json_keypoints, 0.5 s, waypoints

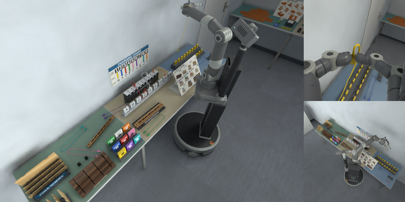R 358 -500 741, -1 -95 -32, -100 -1 5, 5, tips 0 -17 158, 30 108 171, 0 11 161, -30 106 172. Base. Camera 295 1301 1442, 15 -63 -76, -97 -23 0
{"arm": {"points": [359.4, -385.9, 779.1, 370.8, -499.7, 740.6, 345.6, -499.8, 741.9], "thumb": [0.0, -17.0, 158.4], "index": [30.3, 107.6, 170.6], "middle": [0.0, 11.5, 161.0], "ring": [-30.3, 105.9, 171.7]}, "base": [0.0, 0.0, 0.000]}

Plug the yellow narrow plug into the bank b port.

{"arm": {"points": [359.4, -385.8, 779.2, 368.2, -499.6, 740.8, 348.3, -499.8, 741.8], "thumb": [0.0, -12.8, 156.1], "index": [30.3, 107.2, 170.3], "middle": [0.0, 4.3, 157.4], "ring": [-30.3, 107.7, 170.8]}, "base": [0.0, 0.0, 0.001]}
